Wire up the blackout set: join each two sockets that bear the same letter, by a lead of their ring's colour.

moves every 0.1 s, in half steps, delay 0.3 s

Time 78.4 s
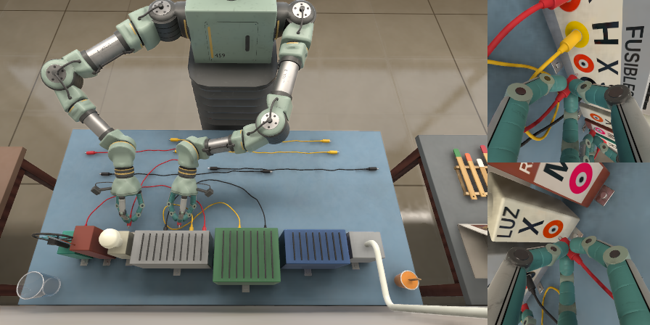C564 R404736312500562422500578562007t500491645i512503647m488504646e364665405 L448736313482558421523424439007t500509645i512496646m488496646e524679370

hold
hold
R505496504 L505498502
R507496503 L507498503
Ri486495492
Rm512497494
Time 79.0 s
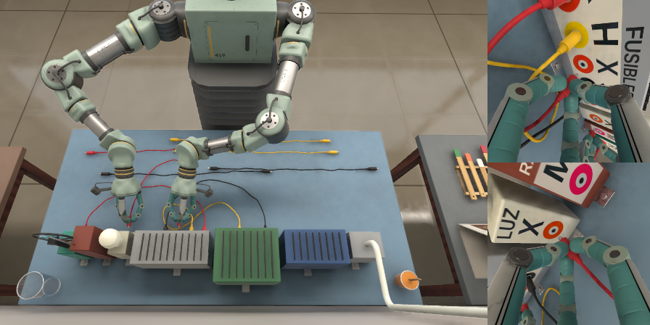C564 R404736312500562422500578562007t500491645i512503647m488504646e364665405 L448736313482558421523424439007t500509645i512496646m488496646e525679370

Ri486495493
R501496503 L503496503
hold
L502496501
R503498497497500501500 L499498493
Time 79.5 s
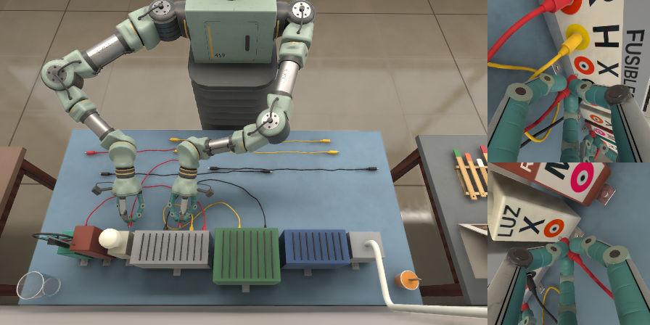C564 R405736312500562422500578562007t500491645i512503646m488504646e364665405 L448736313482558421523424439007t500509645i512496646m488496646e525679370

R505502489 L496500485497500501500
R504504482 L496500480
R503502479 L497500477
R500498480 L501498478
R504496482 L501498483
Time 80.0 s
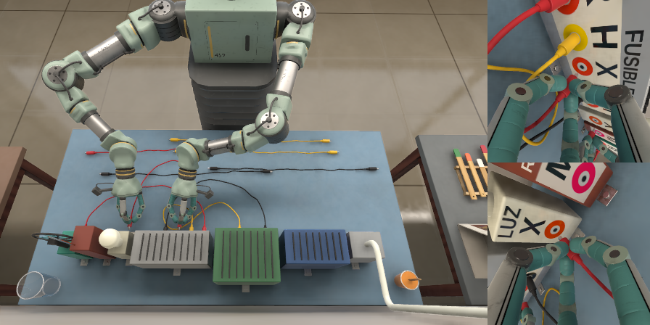C564 R405736311500562421500579562007t500491645i512503646m488504646e365666404 L447736311482557420523424440007t500509645i512496646m488496646e524679371

R502496486 L504496486
R503496488 L503496488
R502496490 L505496489
R502494490t500505498m512495495 L504496491
R503494488 L505496489
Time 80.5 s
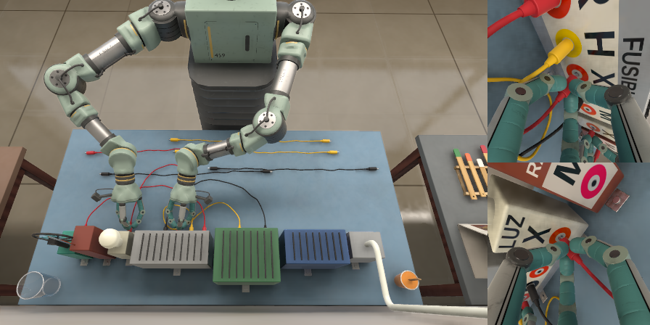C564 R405737307500562421500579562007t500491645i512503646m488505646e366666401 L447737306481557420523424440007t500509645i512495646m488496646e523679371

R501494487 L505496489
Rm512494494
Ri486496492
L505496494
Rt500503498
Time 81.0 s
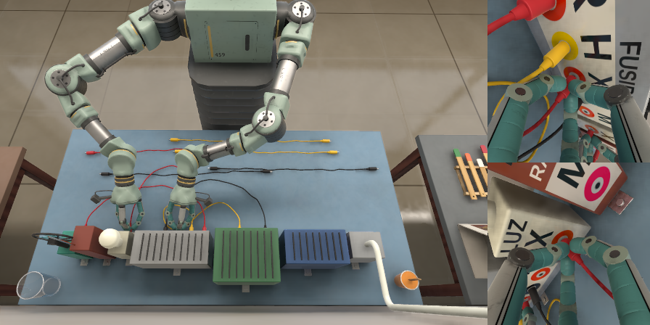C564 R405736305500562422500578562006t500492645i512503646m488506647e367666400 L447736305481558420523424439007t500508645i512495646m488496646e522679371

hold
Rt500505497i484495491m514492491 L505498494t500494496i486506492m515506492
R502496490497502501500t500509495i479492488m519489488 L507498490t500490494i481509489m520509488
R503496484i478492487m520489487 L507498484
R505496480 L509498480i481509489m521509488
R502496481 L509498480
R501494483 L509496480
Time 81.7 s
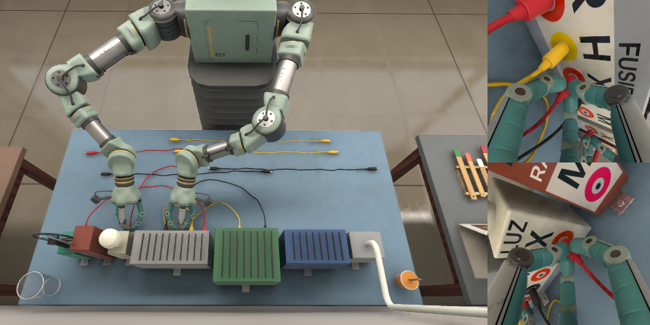C564 R405736305500562421500579562005t500493644i511503646m488505646e368666400 L447736305481558421523424439005t500507644i512495646m488496646e522679371

R500494480 L510496478
Rm519489488
Rt500506497
Rt500508495i481491488m520490488
hold
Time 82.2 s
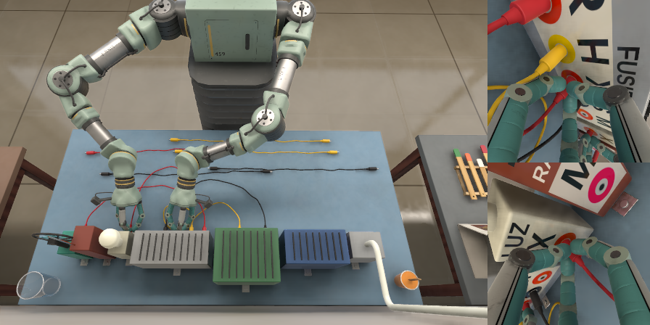C564 R405736304499562421500579562004t500495643i511504646m488506646e369666398 L447736304481558421523424439005t500505643i512494646m489495646e521679371

hold
R501496498 L506498496
R500496509 L502496510e498496499
R499496511 L503496512
R500494509
Ri480492489
R502494505
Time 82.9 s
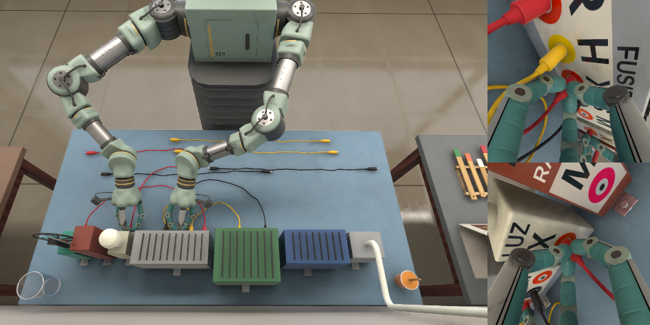C564 R405737304499562421500579562004t500495643i511504646m488505646e368666399 L447736304481558421523424439004t500506644i512495646m489496646e522678371

hold
Rm520492489 Lt500491495i480508488
Rt500505497i489496494m511495494 Lt500493496i482507490m519508489
Rt500501500i499500500m501500500 Lt500500499i490503495m510503494
Rt500499500i501501500m499501500 Lt500509501i501497499m499496498
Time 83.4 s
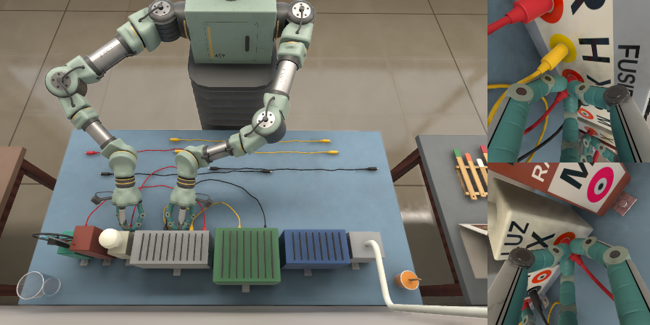C564 R405737304499561421500579561004t500494644i511503646m488505646e367666400 L447736304481557420523424440005t500506644i512496646m488496646e522678371

Rt500498500i502501500m498501500 Lt500512502i505494500m495494500
Rt500496499i503502499m498502499 Lt500512502i506493500m495493500
Rt500492500i504504499m496503499 Lt500506502i505494501m496494501
Rt500491502i504504500m497504500 Li505495502m498498501
Rt500492502i503504500m498503500 Li504497501
